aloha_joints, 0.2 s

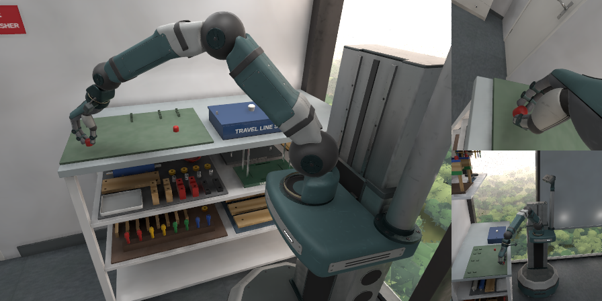R joints 33 36 79 28 0, 640 -357 62, 0 0 -100, 84 -54 0, 14, tips 16 32 124, 25 60 125, 6 61 125. Torso joints 472. Base. Camera 404 506 460, -21 -85 -49, -97 24 1
[0.573, 0.631, 1.380, 0.484, -0.004, 0.14, 0.016, 0.032, 0.124, 0.025, 0.060, 0.125, 0.006, 0.061, 0.125, 0.472, 0.000, 0.000, 0.000]

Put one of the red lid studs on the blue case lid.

[0.608, 0.550, 1.462, 0.482, 0.004, 0.00, 0.018, 0.046, 0.120, 0.023, 0.053, 0.123, 0.006, 0.056, 0.122, 0.472, 0.000, 0.000, 0.000]
